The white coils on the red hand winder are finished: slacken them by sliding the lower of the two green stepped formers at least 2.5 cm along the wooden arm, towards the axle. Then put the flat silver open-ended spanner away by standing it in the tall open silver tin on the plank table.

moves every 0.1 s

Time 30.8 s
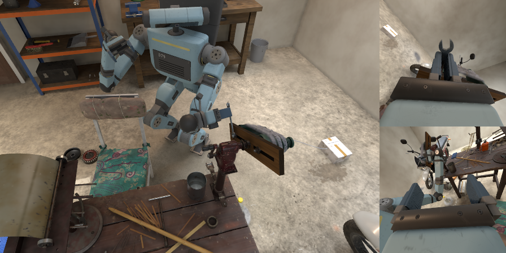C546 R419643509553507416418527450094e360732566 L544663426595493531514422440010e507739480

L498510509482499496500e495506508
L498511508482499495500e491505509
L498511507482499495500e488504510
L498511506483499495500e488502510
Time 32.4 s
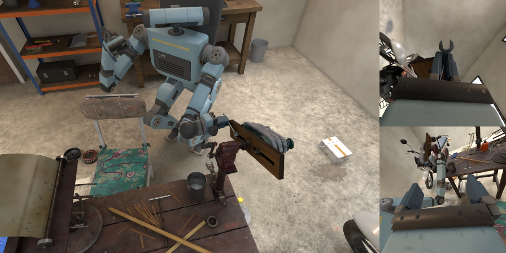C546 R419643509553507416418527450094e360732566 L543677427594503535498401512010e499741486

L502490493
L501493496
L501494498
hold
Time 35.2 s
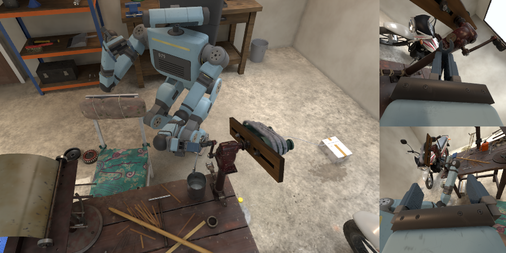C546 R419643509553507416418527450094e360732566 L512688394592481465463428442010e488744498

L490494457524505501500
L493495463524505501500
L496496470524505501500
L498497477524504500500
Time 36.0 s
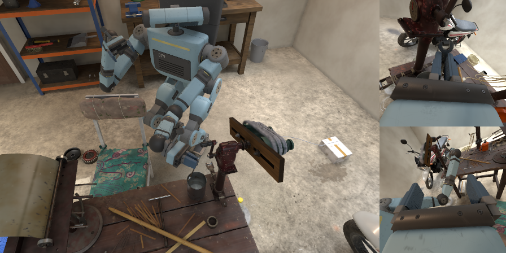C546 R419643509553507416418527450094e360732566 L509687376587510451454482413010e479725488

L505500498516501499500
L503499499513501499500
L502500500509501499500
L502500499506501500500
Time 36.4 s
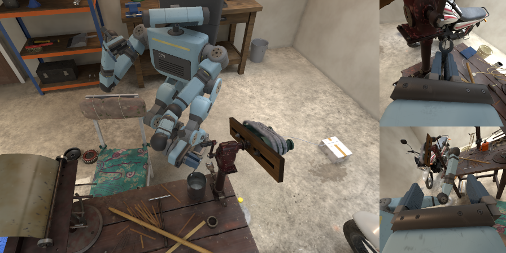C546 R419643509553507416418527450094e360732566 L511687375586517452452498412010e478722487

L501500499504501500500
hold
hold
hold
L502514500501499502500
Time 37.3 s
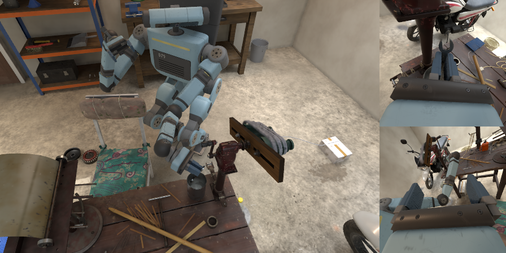C546 R419643509553507416418527450094e360732566 L513701374585526454452500412010e478725489

L505530498503500507500
L504528498504500507500
L504526498504500506500
L503523498503500506500
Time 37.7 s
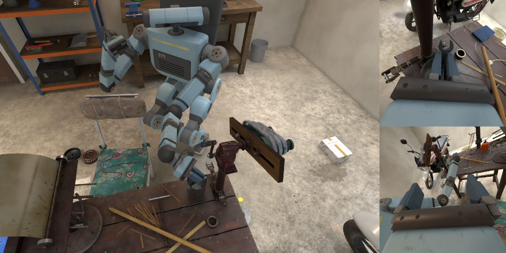C546 R419643509553507416418527450094e360732566 L515714373582537455452500412010e478726490

L503520499503500505500
L502511499502500503500
L501504500
hold
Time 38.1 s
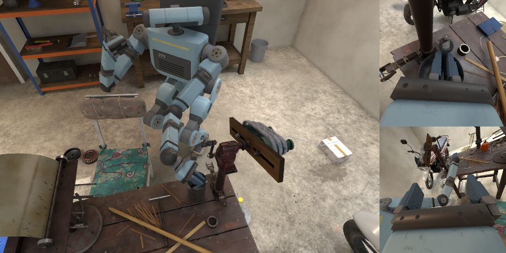C546 R419643509553507416418527450094e360732566 L516719373580542457452500412010e478726489

L500501500500500500500
hold
L500501500
L500501500500500499510
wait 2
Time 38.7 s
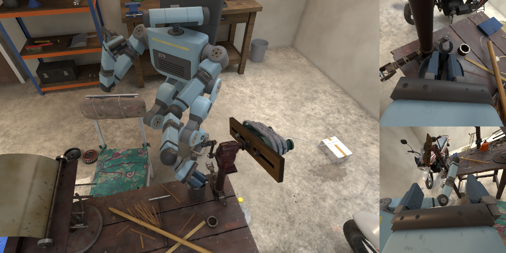C546 R419643509553507416418527450094e360732566 L516719373580543457452500412020e478726489

hold
L499500500
L494495503
L487488506500500499540e499503503
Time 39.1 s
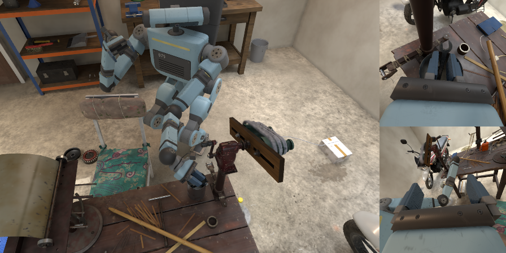C546 R419643509553507416418527450094e360732566 L514718374580542457452500412031e478726490

L481481509499500499540e504507502
L479478511500500500540e507508501
L475475514500500500535e503504501
L472473515e502502500
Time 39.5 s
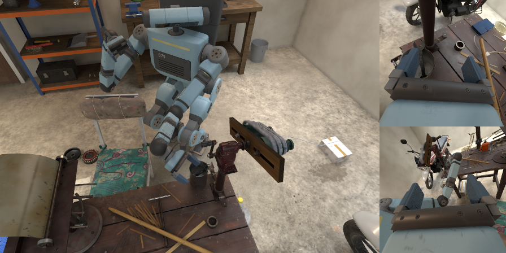C546 R419643509553507416418527450094e360732566 L504707380580542456452500412094e479729490

L474475513e502500498
L479480511e504500496
L484485509e501498498
L488489506e497496500
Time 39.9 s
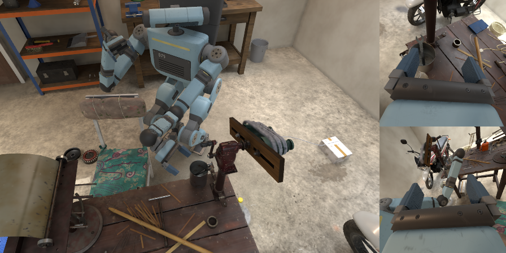C546 R419643509553507416418527450094e360732566 L495699384580542456452500412094e480728489

L494493503
hold
L500500500
L500500500
L500500500500501500494
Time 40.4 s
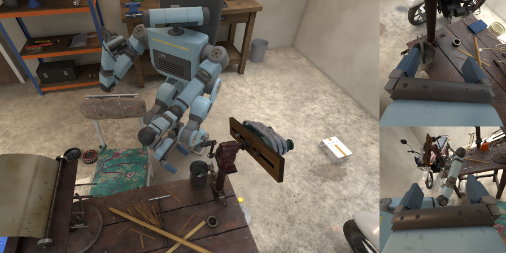C546 R419643509553507416418527450094e360732566 L494698385580542456452500412094e479728490

L502502500502504502500
L504504501505507504500e504507503
L505506502507511505494e508511502
L506507502508513506500e506511504
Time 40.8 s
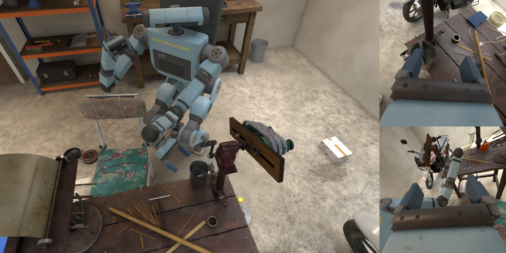C546 R419643509553507416418527450094e360732566 L495700385573548451443503418082e481730491

L505507503508513506494e506509503
L505507503508514507500e508510501
L506508503509514507494e505507501
L506507503509514506500e500503502
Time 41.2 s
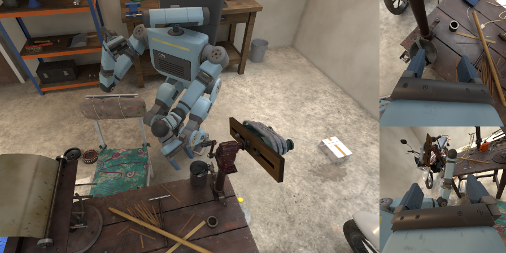C546 R419643509553507416418527450094e360732566 L498703386556562445427506432070e483734492

L505507503508514506494e498500503
L505507504508513507500e498499502
L505507504509513507494
L505507504509514507500
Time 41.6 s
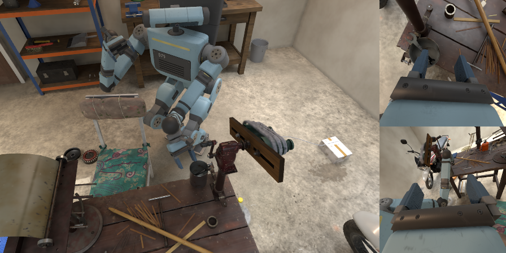C546 R419643509553507416418527450094e360732566 L500706388538574444414506450058e482734493

L505507504509514507494
L505507504508513506500
L505506504507512506494
L505507503507510505500
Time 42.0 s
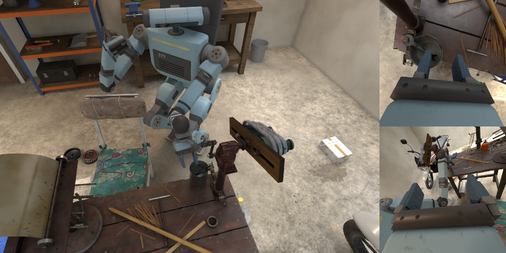C546 R419643509553507416418527450094e360732566 L502709390519583448405502469046e482733492

L504512500505507504494
L503518497503505502500
L502519496502502501496
L501517496e506508502
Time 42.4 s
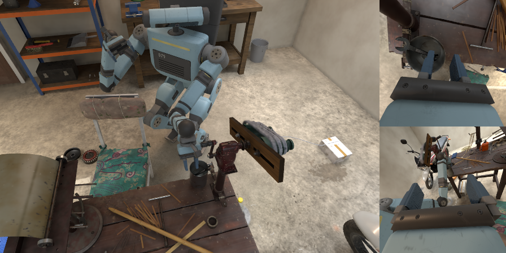C546 R419643509553507416418527450094e360732566 L504716389512587451403500477036e483734491

L501516496
L501516496
L501515496
L501514496
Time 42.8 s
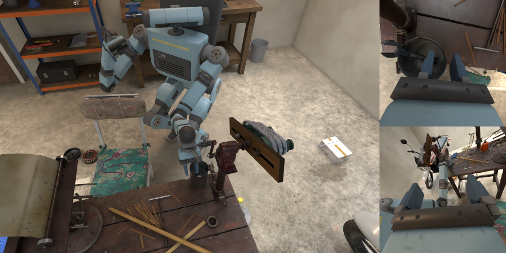C546 R419643509553507416418527450094e360732566 L504723387512587452403500477036e485737493

L501509498
hold
hold
L500500500500500500494
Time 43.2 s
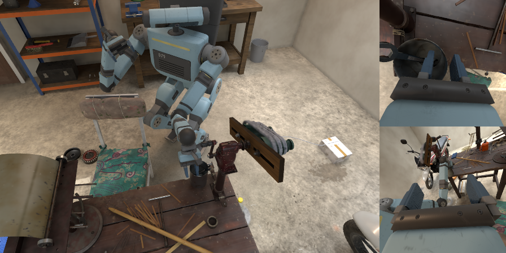C546 R419643509553507416418527450094e360732566 L504725387512587452403500477036e485737493

hold
L500500500500500500494
hold
L500500500500500500494
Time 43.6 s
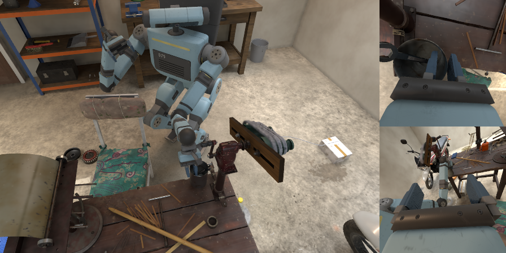C546 R419643509553507416418527450094e360732566 L504725387512587452403500477024e485737493

L500500500
L500500500500500500494
hold
L500500500500500500496
